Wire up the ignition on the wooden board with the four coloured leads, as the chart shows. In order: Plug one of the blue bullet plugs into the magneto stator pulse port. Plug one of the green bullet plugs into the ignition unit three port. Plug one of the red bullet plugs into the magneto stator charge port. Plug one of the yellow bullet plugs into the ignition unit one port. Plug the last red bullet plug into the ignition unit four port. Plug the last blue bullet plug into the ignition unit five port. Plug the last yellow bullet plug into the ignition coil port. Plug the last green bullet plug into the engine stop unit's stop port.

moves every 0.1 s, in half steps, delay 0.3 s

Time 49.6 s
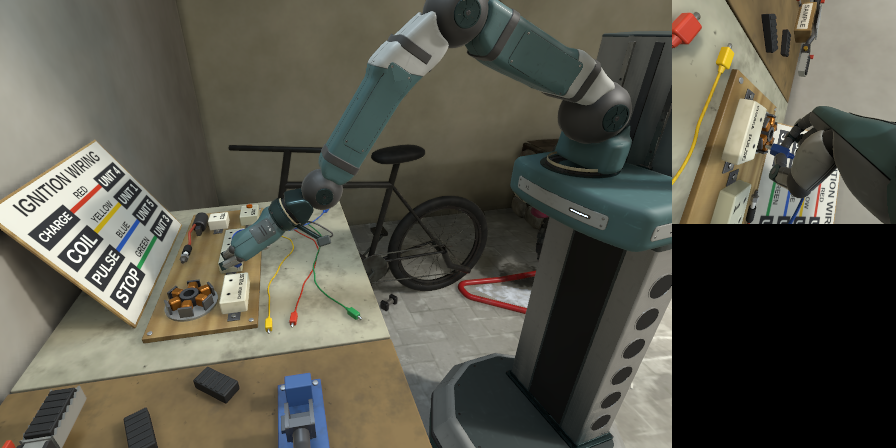C528 R439609414434560546441497419002t518535607i519558608m506545563e544507423

hold
hold
R500500500
hold
hold
R500504500504498500500
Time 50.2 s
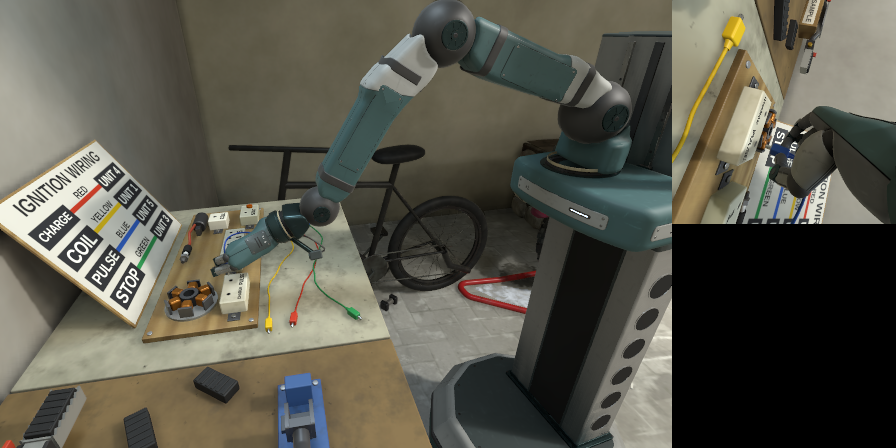C528 R436611415429554546443494418002t518535607i519558608m506545563e541511423

R500510500508496499500
R500512500508496499500
R500512502t502518490i503483488
R502512502
R502512500
R500512500
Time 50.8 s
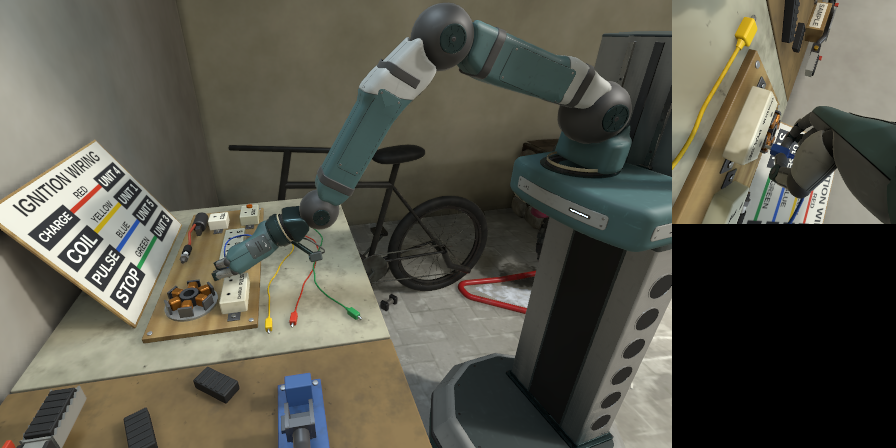C528 R436613415429552547444499417002t518535607i519558608m506545563e541513423

R500510500
R502514502
R502516500498502500500
R502518500
R500518500498500500500
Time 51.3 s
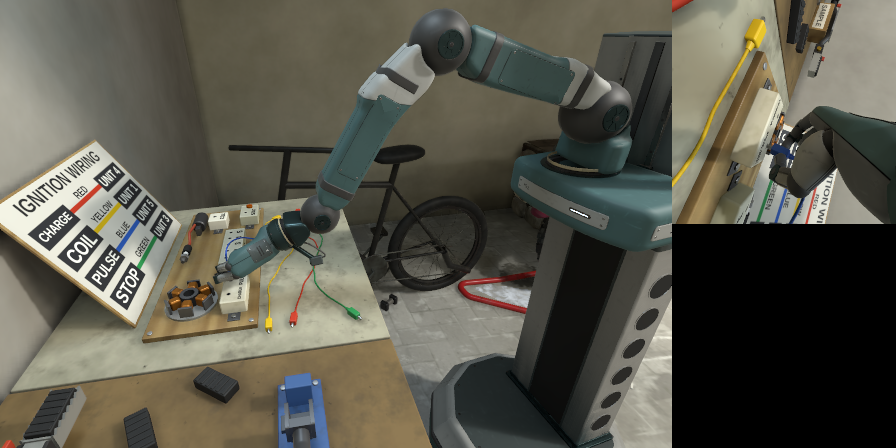C528 R436615415428552547444498417002t518535607i518558608m506545563e540515423

R500516502500500500500
hold
hold
R502514502
R502518502
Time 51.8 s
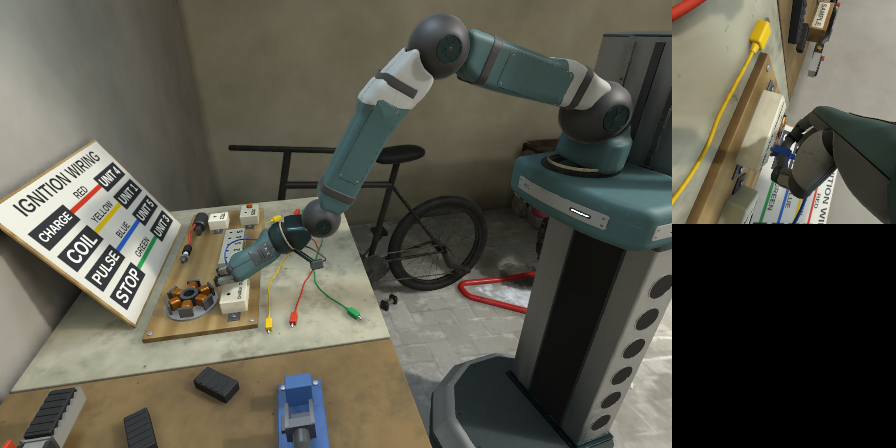C528 R436617415428552546444496417002t516535607i518558608m506545563e539516422

R504520502
R504524502
hold
hold
hold
Rt506518490
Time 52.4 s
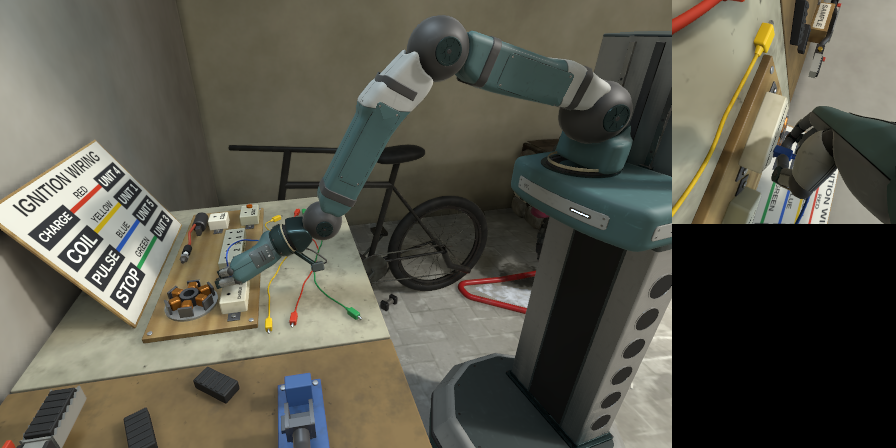C528 R436618414428552546444496417002t515535606i518559608m506545563e539517422

Rt505514493i503485491
R500508502t502506498i501494497
R498502502t500499500i500501500
R496500502t500497500i500503500
R498500502t500499500i500501500
R506494497t500498501i499502500
R513486493500498500500t500495500i499505500m500499502
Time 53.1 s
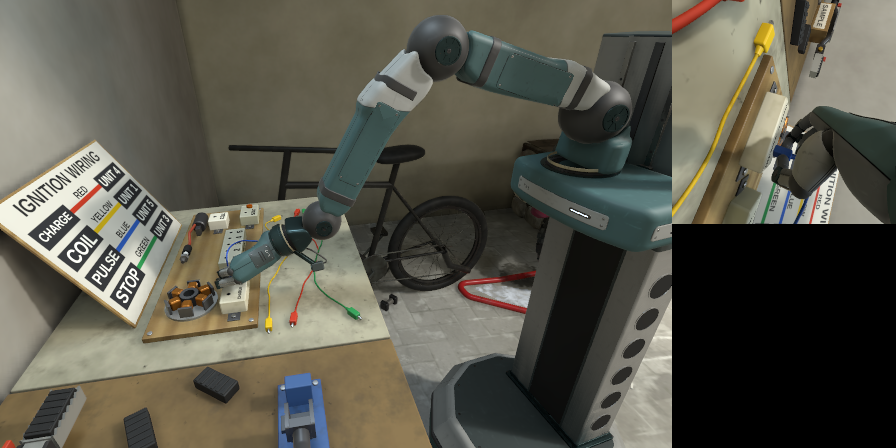C528 R436618415428552546444497417004t515534606i518560608m506545563e539516422

R521476486t501495500m500499506
R523468484498498500500t502497500
R519450488493502495500m500500506
R513432493487506487500m500500506
R514426495482510482500
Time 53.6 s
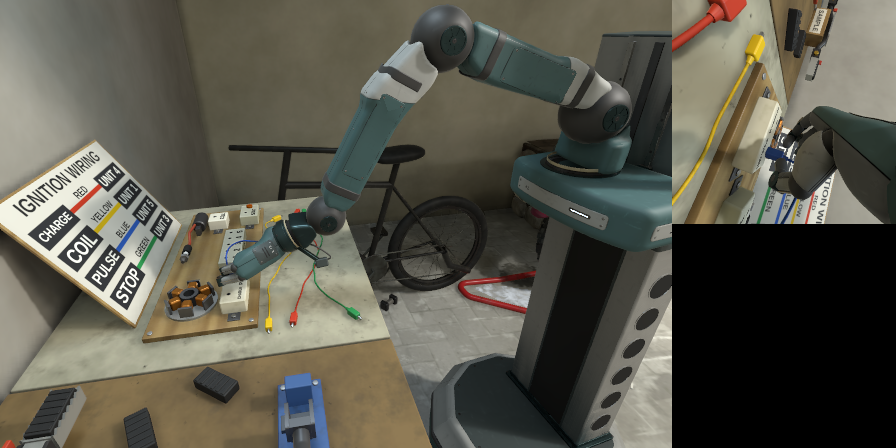C528 R440613412428552545445496417011t516528606i517565608m506544568e542511421

R522430496478512478500
R545454492476514476500m500500501
R569480488475514474500
R583498486477516474500
R589502486477516472500
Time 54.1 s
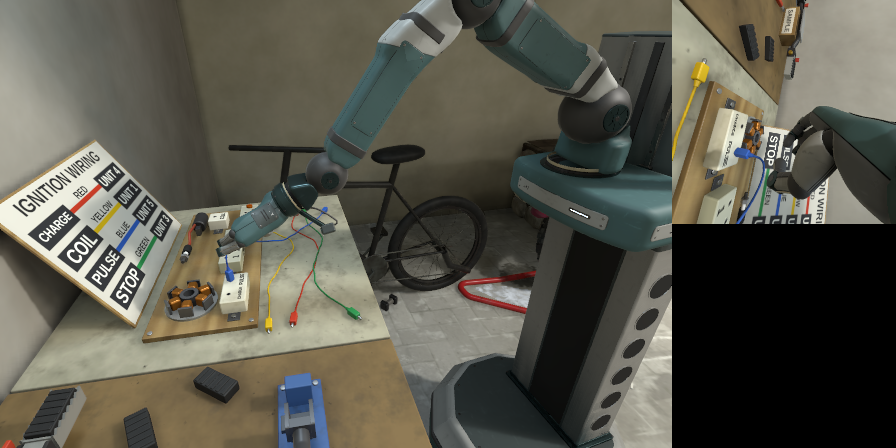C528 R447597410442571540437492423011t517528607i517566608m506544574e552494422

R591504484477518472500
R591510484477518474500
R587532484482518476500
R581554486484516475500
R569568486488512481500
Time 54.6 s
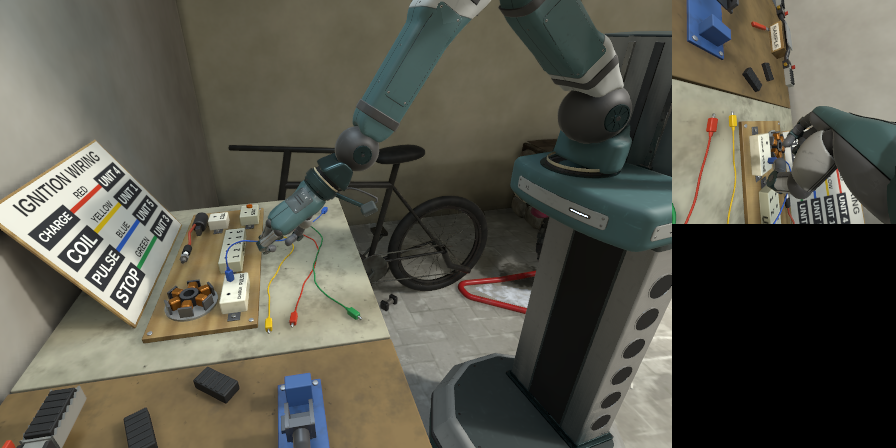C528 R472598405467589530424494435011t517528607i517566608m506544574e563483422

R559572486493508487500
R549566489495504490500
R541558492
R531546493500498498500
R524534494
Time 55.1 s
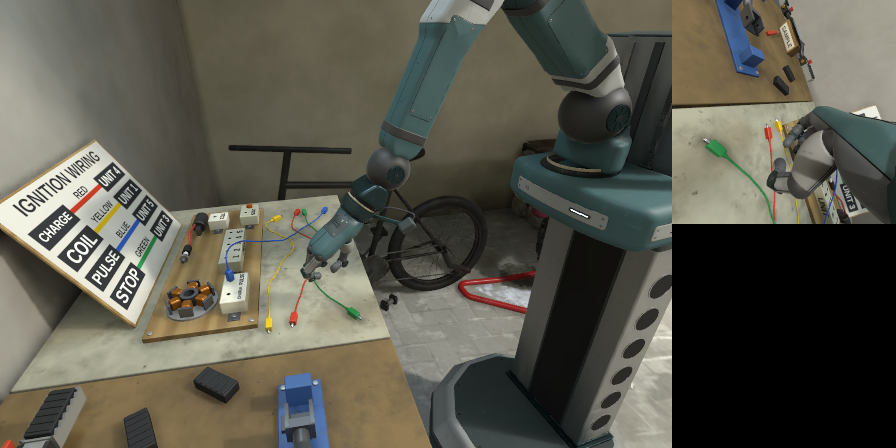C528 R491615402484596523418500443011t517528607i517566608m506544574e561486419

R514518497
R506508499
R502502500500500500500
hold
hold
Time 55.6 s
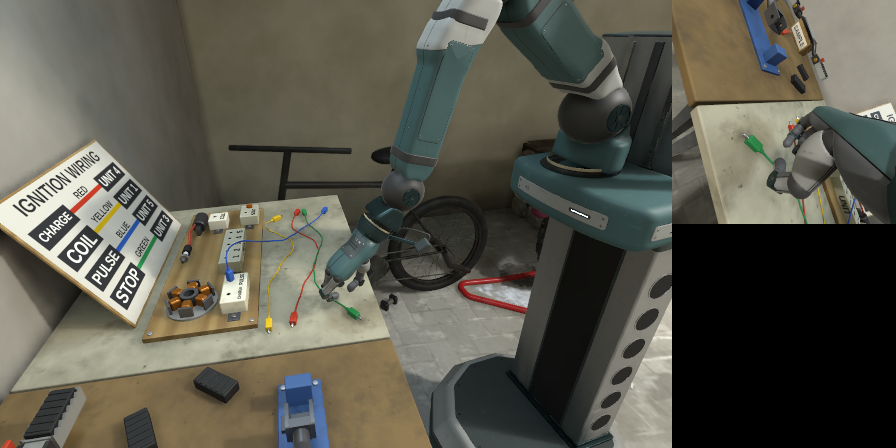C528 R496623401484596523418500442011t517528607i517566608m506544574e557490417

R507506489500496500500
R514516479500494500500
R518526476500494500500
R516530480500494500500
R509530489
R502524496t501505500i501495500
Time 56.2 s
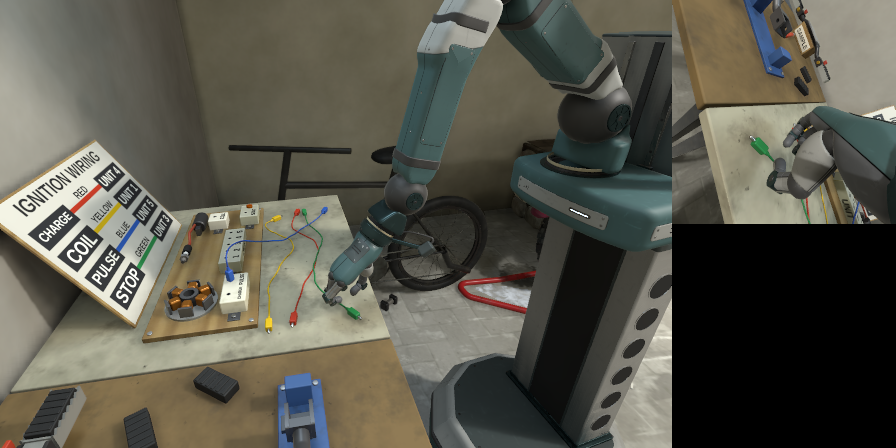C528 R498625398484596522420500440011t517528607i517566608m506544574e556492415

R500514498t501505498i501495498
R500506498t500504500i500496500
R502502500498504500500t500504498i500495498m500500499
R500502500496506498500t500500501i500500501m500500501
R500500502491512495500t500501499i500497499m500500499
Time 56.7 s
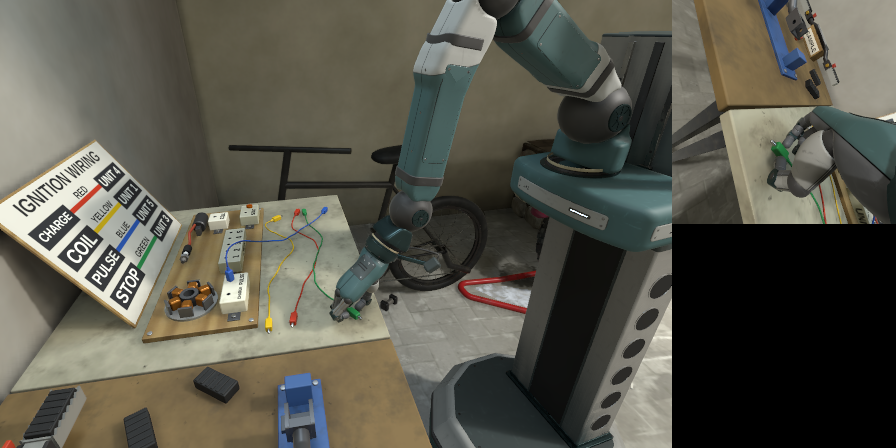C528 R499631396483596522421500439005t518532606i518561607m506544574e553496413

R500500502487518493500t501503498i501494497m500500497
R500500502483524492500i501495498
R500502502481528492500i501496499m500500497
R500502502479530492500t500502500i501497500m500500497
R500502502479530490500t499501500i500498499m500500497
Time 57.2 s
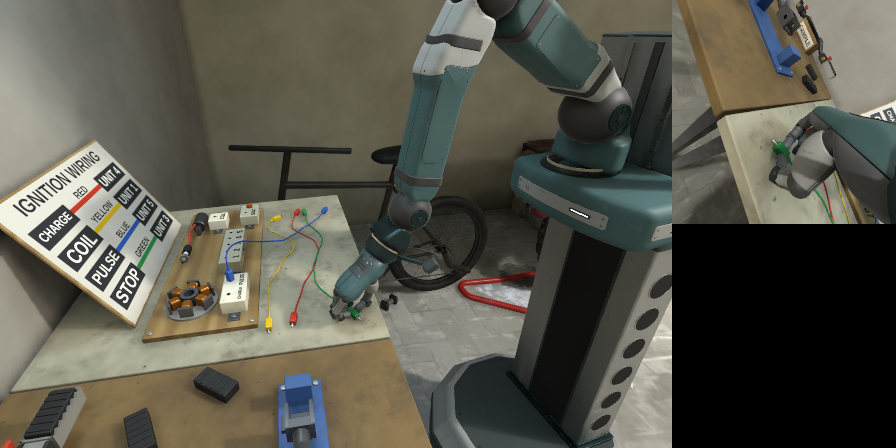C528 R500632396489598516415499448002t518534605i518558607m507544572e553496414

R500502502479530492500t499500500i500498499m500500497
R500502502479530494500i500499499m500500499
R500502502479530494500t500499501i500499500m500500501
R500502502478530496500m500500503
R500502502478530498500m500500503
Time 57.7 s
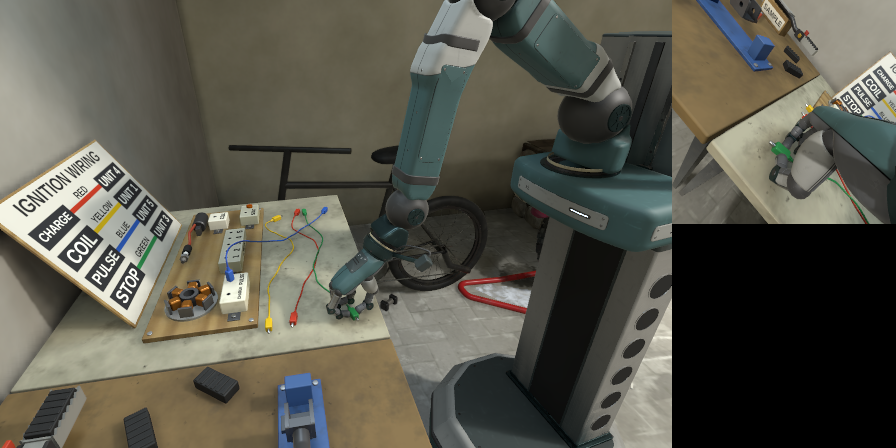C528 R500632395499600498404498474002t517534606i518559607m507544567e553496415

R500502502478530498500m500500503
R500502502476530500500i500499500
R502500502476528502500m500500502
R502502504476528502500
R502502502474528504500
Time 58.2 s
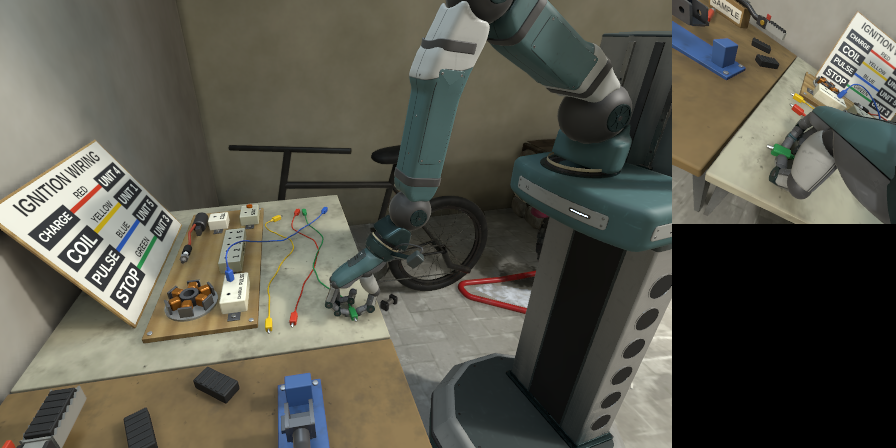C528 R500632395499597478400499502003t517533606i518559608m507543571e551497416

R500502502474526506500t500499500
R500502502474524506500m500500501
R502502500476520506500
R502502500480516506500
R500502500486512503500
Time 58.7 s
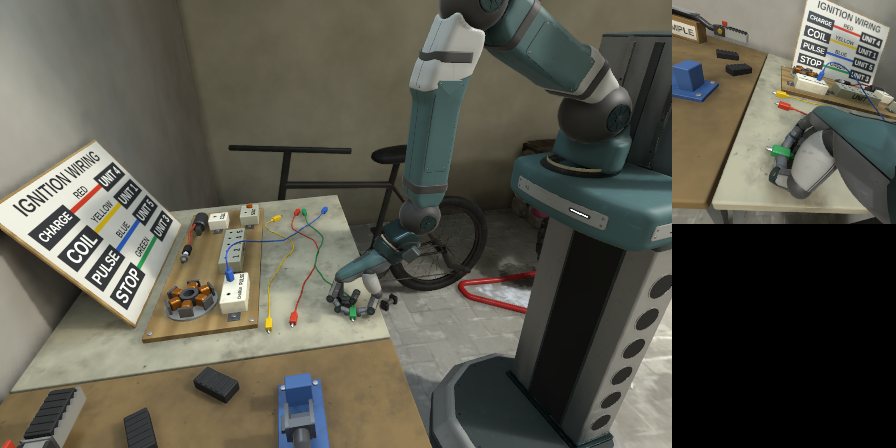C528 R500632395487589457404499528004t517533606i518559608m507543572e549500416

R500500502492508503500t500502499
R500500500496504502500t501506498i501495498m500500499
Rt501510496i501492496m500500497
R500500500500500500500t501509496i501491495
Rt501510495i502490495m500500497
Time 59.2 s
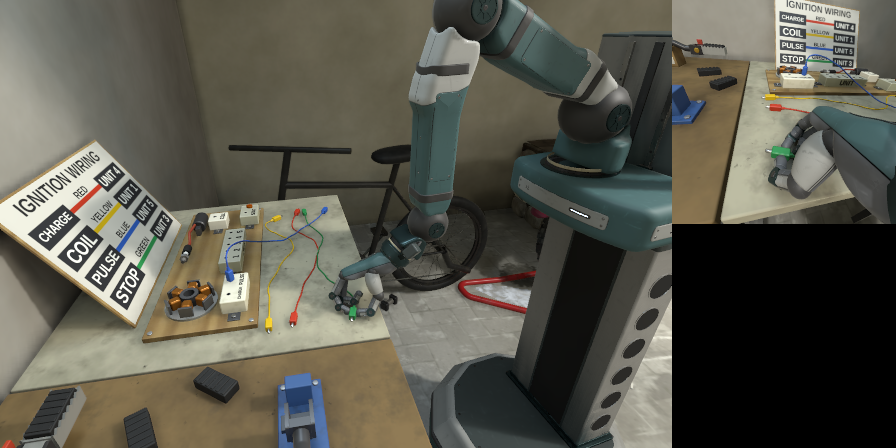C528 R500632394478582447408500539003t517533606i518559608m507543573e547503415

Rm500500497
Rt501511495m500500497
Rt501511494i502489494m500500497
Rm500500497
Rm500500497
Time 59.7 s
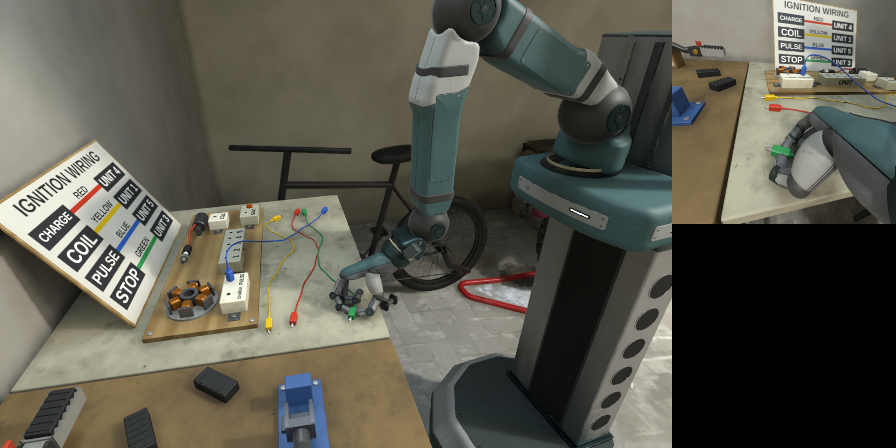C528 R500632394478582447408500539002t518534606i518558608m507543568e547503415

Rt501512494m500501498
Ri503488493m500501498
Rt501512493
Rt501513493i501487492m500501499
Rt501514492
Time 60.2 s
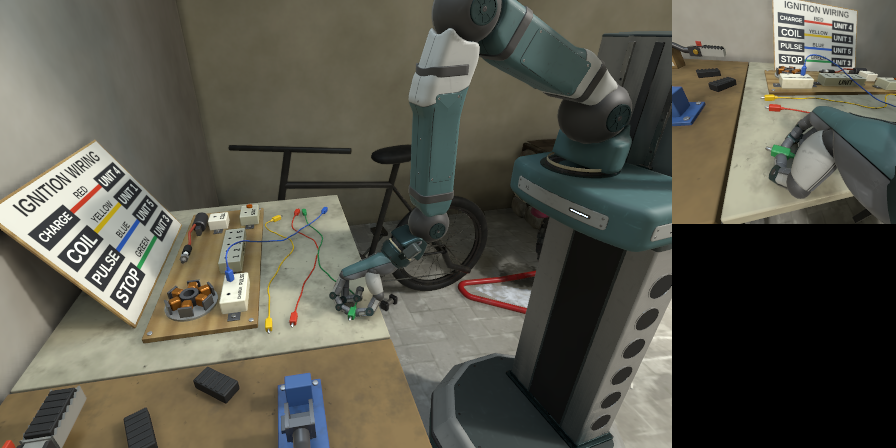C528 R500632394478582447408500539002t518534606i518558608m507544564e547503415

R500498500i496487492
R500490500506496499500
R500480500512490497500t502515492
R500466498520484494500i500486491
R498454498523478492500i501485490
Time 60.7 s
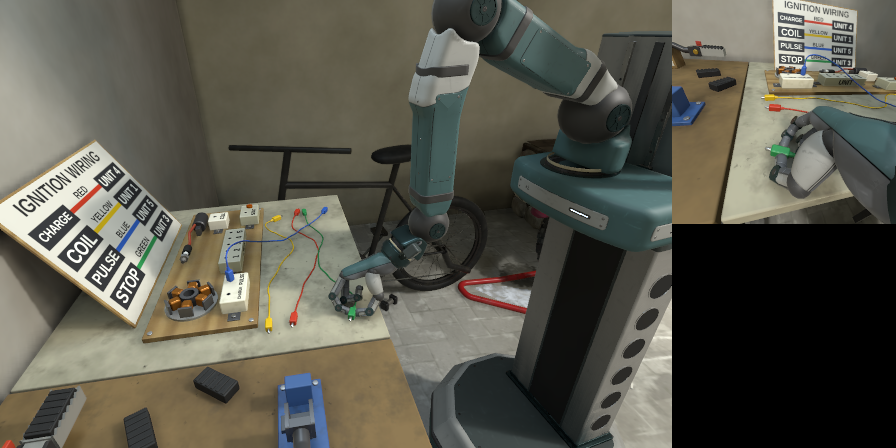C528 R500632394478582448408500539002t518535606i521557608m507545563e548502416

R492450503528476493500t503516491
R485452509528474495500
R473456517530474497500t502517490
R466462523530474501500
R462464528528474503500t501518489i503484490
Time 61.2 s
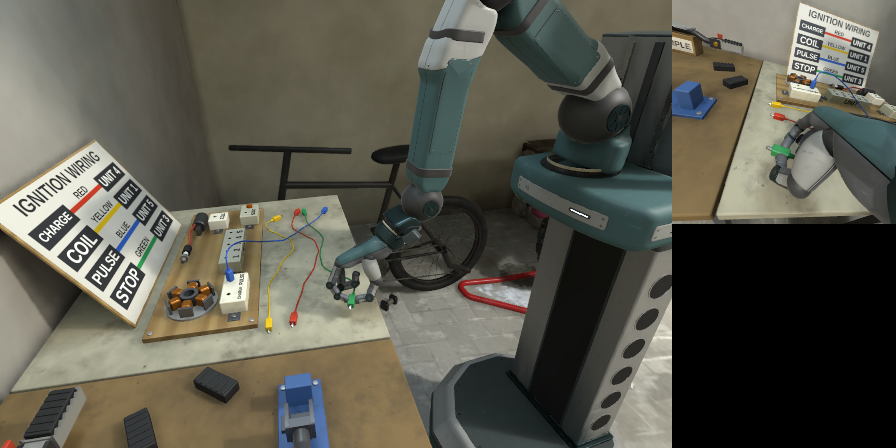C528 R500622395490592463402498521002t519534607i518558608m507545563e558489418

R462464528528474503500
R462464528528474501500
R462464528528474501500t501519488i503483488
R464466527528472501500
R462466528528472501500
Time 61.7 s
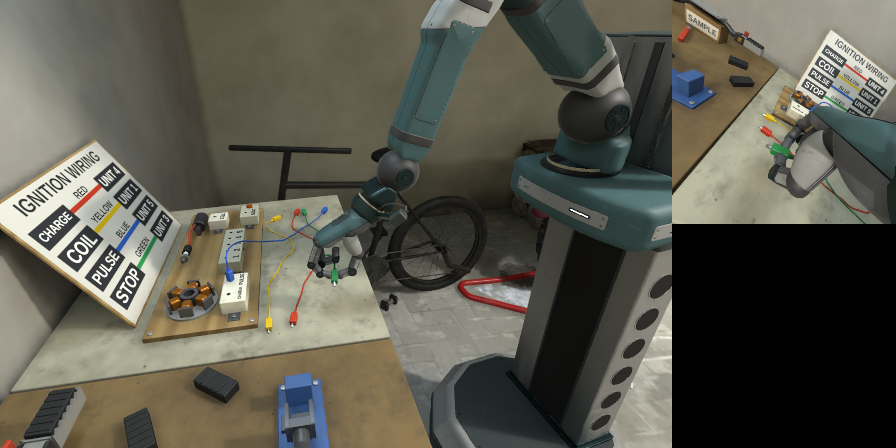C528 R491612403495599487400495496002t519534607i520558608m507545563e563483423

R459468530526472504500i504483489
R453472535527474506500
R446478541527474510500
R436486550527476514500
R427494557526480518500
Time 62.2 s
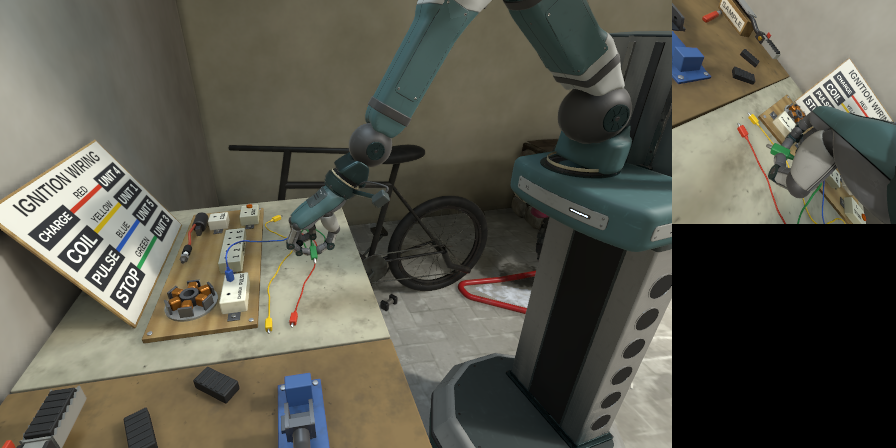C528 R480603411493599512405497469002t519534607i518558608m507545563e564482426

R421498562526482522500
R421500562528482521500
R423500561530482521500
R423500559530482519500
R423500557532484519500
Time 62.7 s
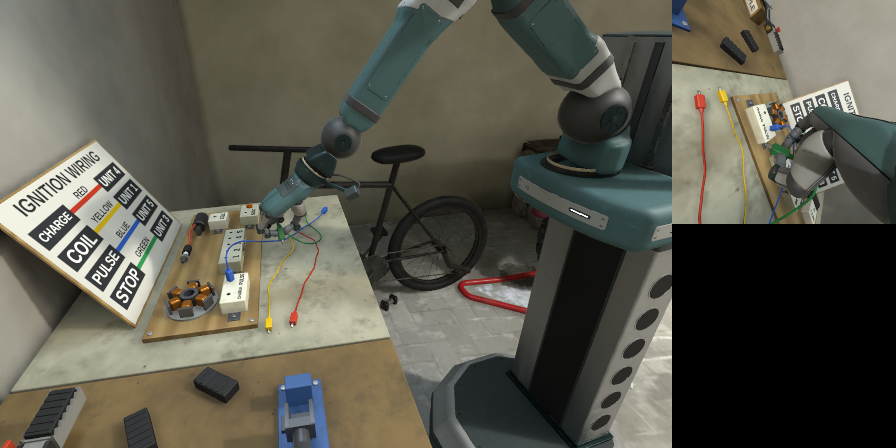C528 R460600426475591533414494450002t519534607i518558608m507545563e556489430

R425500559532484519500
R429504557530486519500
R438520548526490520500
R449536539522494518500
R464544527514496517500
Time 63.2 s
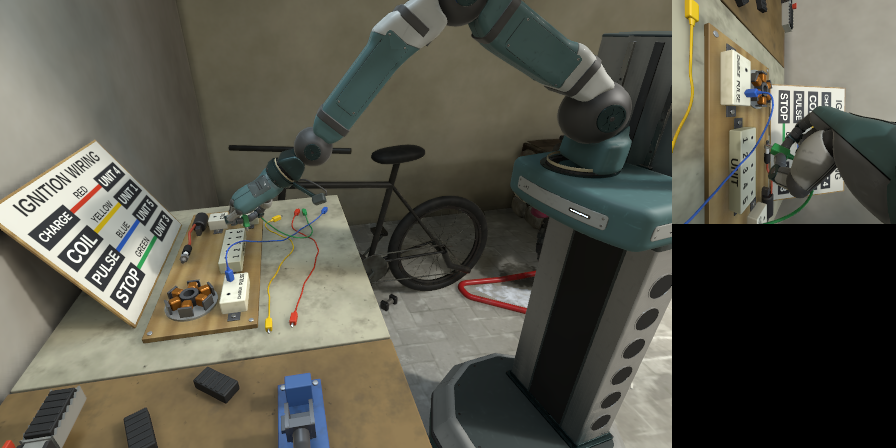C528 R439599442454573551424497435002t519534607i518558608m507545563e547500435

R476546520510498517500
R483540514505500514500
R487530509503500510500
R492516503
R500506500
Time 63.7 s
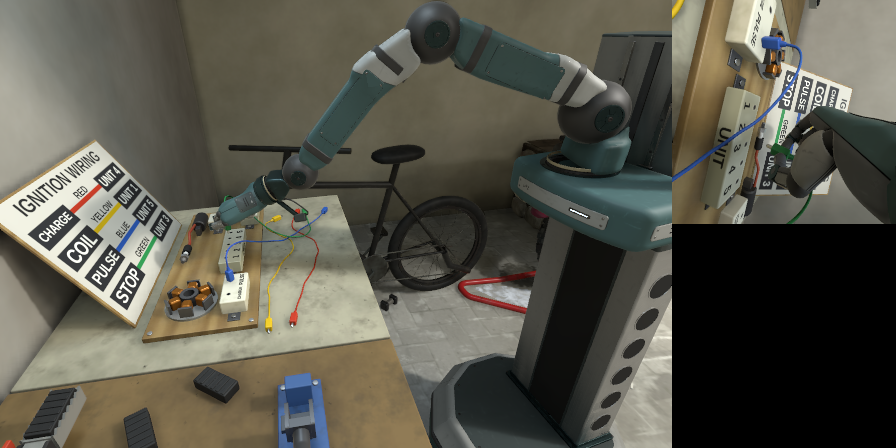C528 R428608451442556559427496432002t519534607i518558608m507545563e539515438

hold
hold
R500504500506498501500
R500508500512494503500
R502510500512494503500
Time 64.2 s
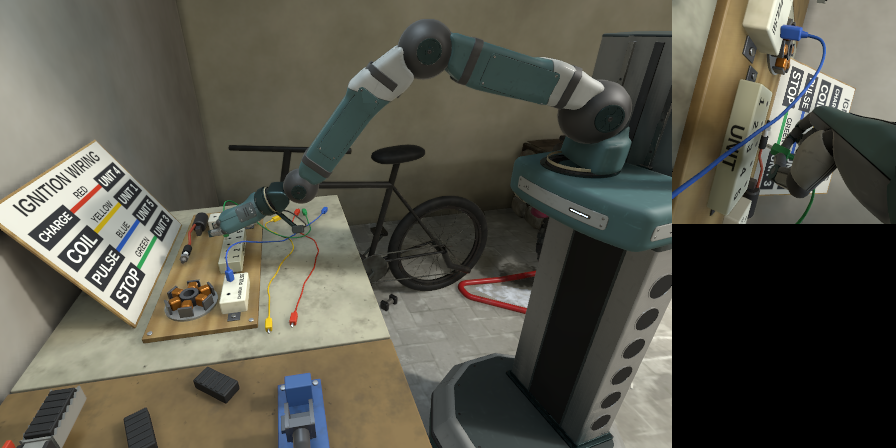C528 R426611452440554559427494432002t519534607i518558608m507545563e538517439

R502512500508496501500
R502514500504498502500
R500514500
R500512500
R500512500
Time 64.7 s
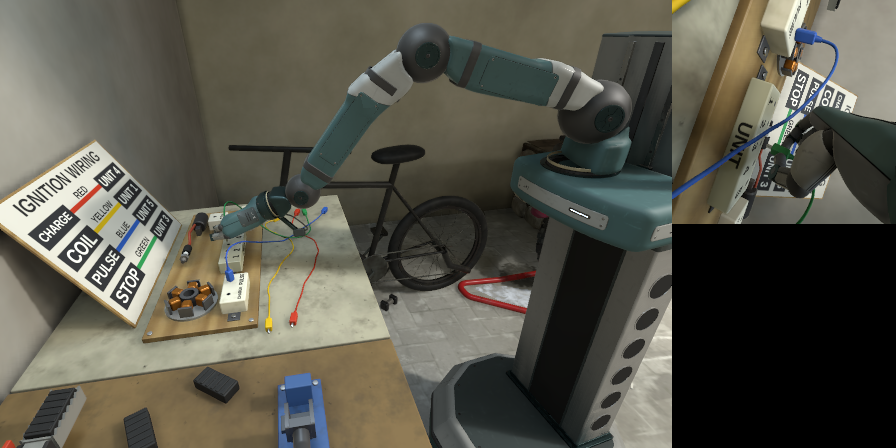C528 R426613452437548561430499429002t519534607i518558608m507545563e537520438

R502514500
R502518498498500500500
R500520498
R502522500498500500500
R504522500
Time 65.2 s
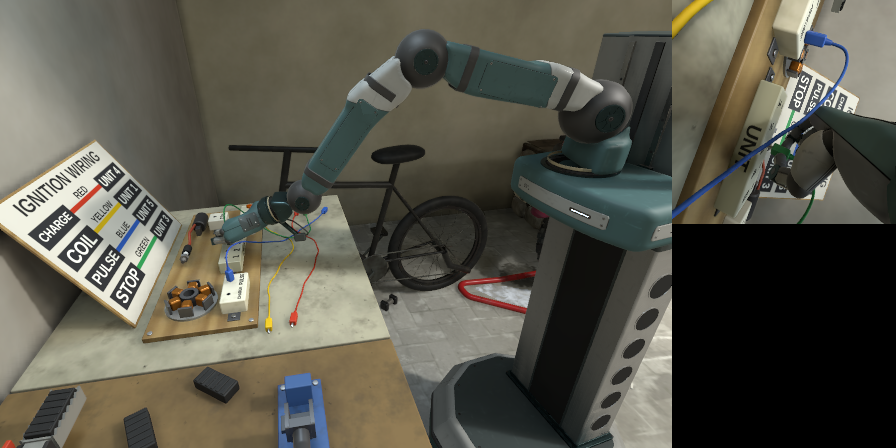C528 R426616452437547561430498429002t518534607i518558608m507545563e537522438

R504524502
Rt503518489i504481487
R502516502
hold
hold
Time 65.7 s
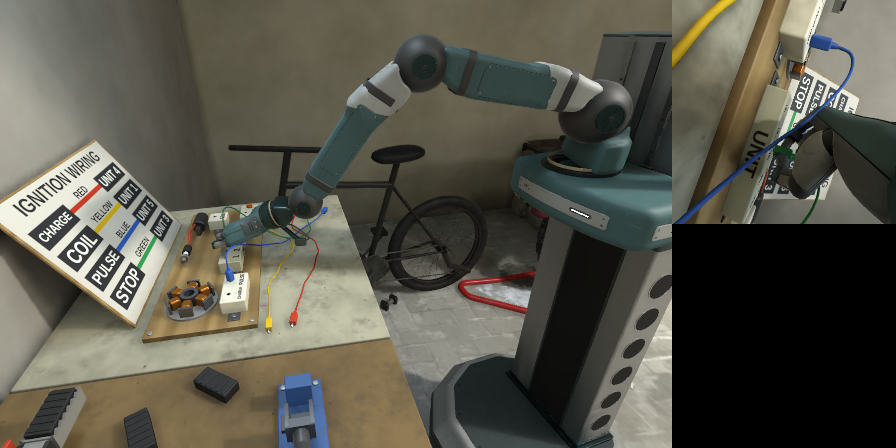C528 R426618452436547561430497429002t516535606i518558609m507545563e536524438

R504518502
R504520502
R504522502
R504522502
R504522502
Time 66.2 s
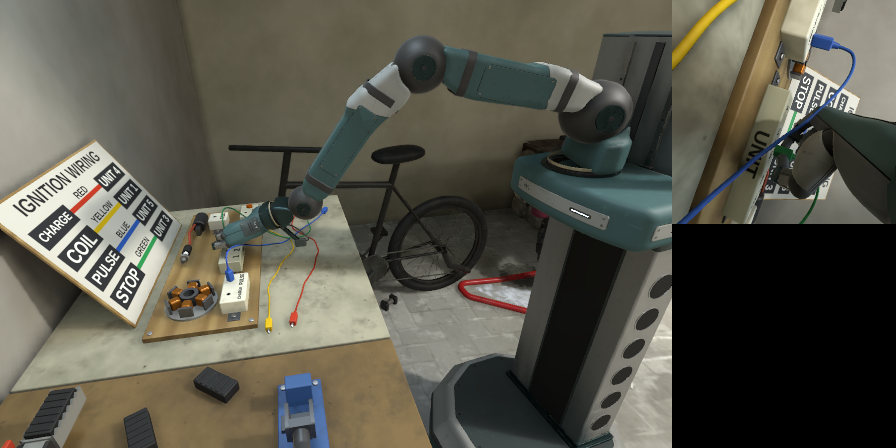C528 R426618452436547561430496429002t516535606i519558609m507545563e536524438

hold
hold
R502510502t503509495i502490494
R498500502t501500500i500499500
R498500502t500498500i500502500
R500500500i499501500
